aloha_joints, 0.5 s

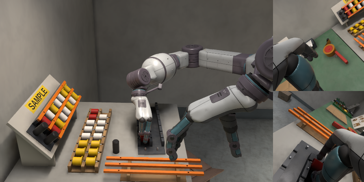R joints 113 51 -84 107 114 -59 -49, 660 -89 40, -1 9 -100, -9 99 10, 21, tips 22 30 153, 22 87 155, 9 55 84. L joints 92 82 -16 130 88 -99 42, 520 398 335, 0 0 -100, -100 0 0, 119, tips 22 14 152, 30 -130 154, 6 -130 154. Torso joints 348. Base. Camera 654 929 726, 4 -91 -42, -100 -4 0
[1.597, 1.439, -0.279, 2.264, 1.542, -1.727, 0.733, 1.00, 0.022, 0.014, 0.152, 0.030, -0.130, 0.154, 0.006, -0.130, 0.154, 1.979, 0.897, -1.464, 1.860, 1.996, -1.035, -0.854, 0.17, 0.022, 0.030, 0.153, 0.022, 0.087, 0.155, 0.009, 0.055, 0.084, 0.348, 0.000, 0.000, 0.000]

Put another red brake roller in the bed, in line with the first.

[1.599, 1.434, -0.281, 2.262, 1.539, -1.731, 0.733, 1.00, 0.022, 0.014, 0.152, 0.030, -0.130, 0.154, 0.006, -0.130, 0.154, 2.051, 0.878, -1.444, 1.734, 2.069, -1.143, -0.907, 0.17, 0.021, 0.029, 0.153, 0.023, 0.086, 0.154, 0.009, 0.055, 0.091, 0.348, 0.000, 0.000, 0.000]
